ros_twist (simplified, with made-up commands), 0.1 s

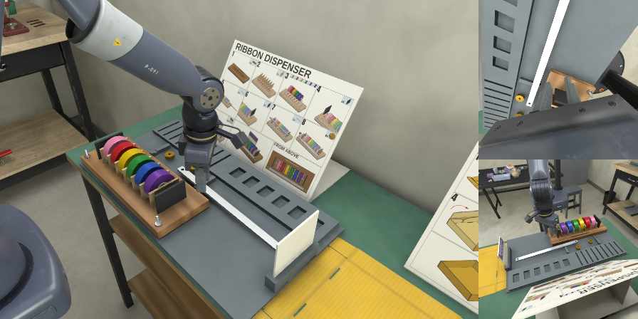R 484 -68 109, -1 2 -100, -77 -64 -1, 27. Base. Camera 121 -549 637, 55 56 -61, 72 -70 1

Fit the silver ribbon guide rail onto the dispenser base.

twist: {linear: {x: 0.052, y: -0.055, z: -0.026}, angular: {x: -0.04, y: 0.00, z: -1.03}}
gripper: {position: 0.027}
cmd_vel: {linear: {x: 0.000, y: 0.000}, angular: {z: 0.00}}
